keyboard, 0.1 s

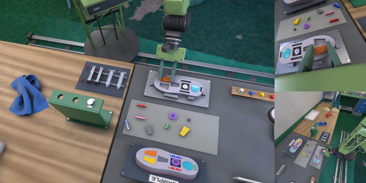R 82 680 376, -18 61 -77, -97 0 23, 37. Base. Camera 723, -5 90 43, 100 5 0

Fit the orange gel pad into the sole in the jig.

> z15
